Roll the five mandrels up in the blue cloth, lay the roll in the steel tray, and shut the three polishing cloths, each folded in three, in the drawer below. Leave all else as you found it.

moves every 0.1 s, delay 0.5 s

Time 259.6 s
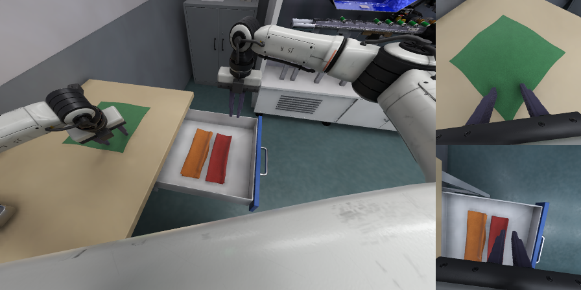C555 R517601358500600500598500480016e578534315 L403611336471588536577500563060e373545255 E490556

L519504476
L518504477
L519504477
L518504478
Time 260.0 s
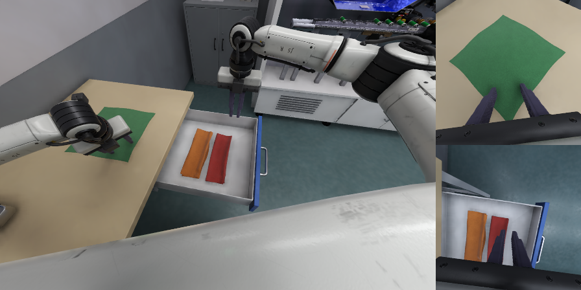C555 R517601358500600500598500480016e578534315 L411611326471588536577500563060e373546255 E490556

L516504481
L512504485
L509504488
L506504492
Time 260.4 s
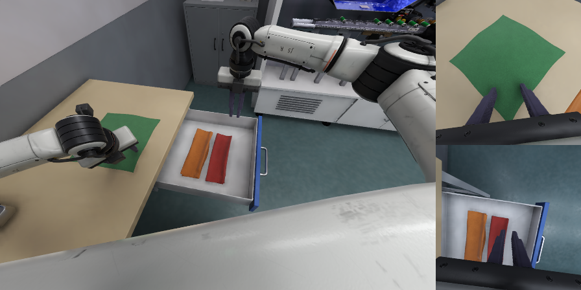C555 R517601358500600500598500480016e578534315 L420611315471588536577500563060e374548255 E490556

hold
hold
hold
R496500503500503499534 L501492499498501499500
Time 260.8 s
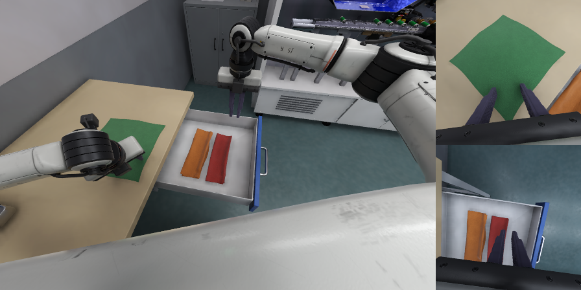C555 R517601358500600500598500480016e578534315 L425611309471588536577500563060e375550257 E490556

R492499505500506499500 L500483499497502499490
R491498506500507500500 L497484499496506499500
R492498506500507500500 L496492497493512498500
R491498506500507500500 L495495496492514498500
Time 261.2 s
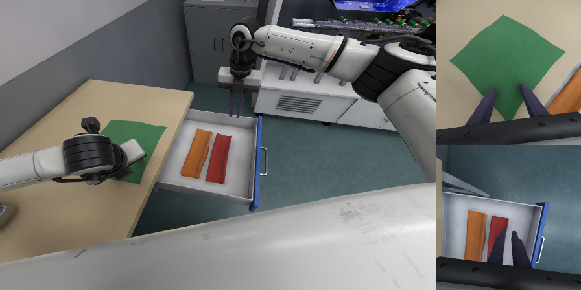C555 R516601358500600500598500479016e578534315 L426611308471589535577500563060e375550257 E490556

R491498506500506500500 L495496496493514498500
R491498506501506500500 L495496496493514498500
R491498506501507500500 L495496496492514498500
R491499507500507500500 L495496496492514498500
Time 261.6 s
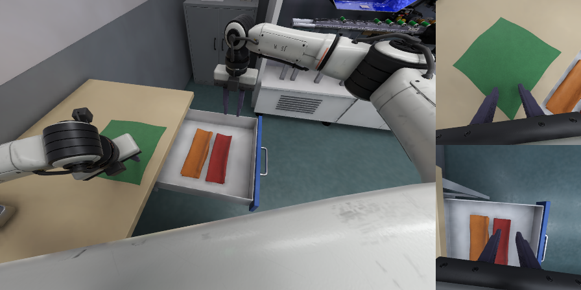C555 R513600360501600500595499470050e573534316 L425605307476592532583503555050e373545254 E490556

R491499507500507500500 L494496496492514498500
R492498506500506500500 L494496495492514498500
R492498506500506500500 L495496495493514498500
R491499506500507500500 L494496495493514498500
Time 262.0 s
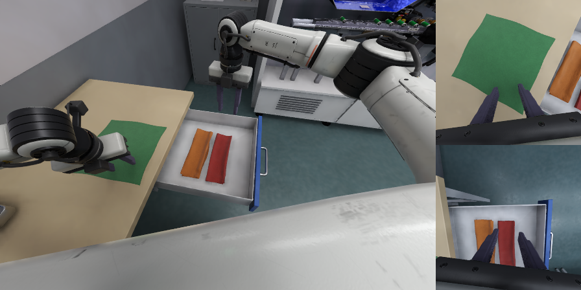C555 R509599363501600500592499461050e568533316 L423603305485595526593505535050e369542248 E490556

R491499506501507500500 L494496495492514498500
R491498506501507500500 L494496495492514498500
R492498507500507500500 L494496495492514498500
R491499507500506500500 L494496494492514498500
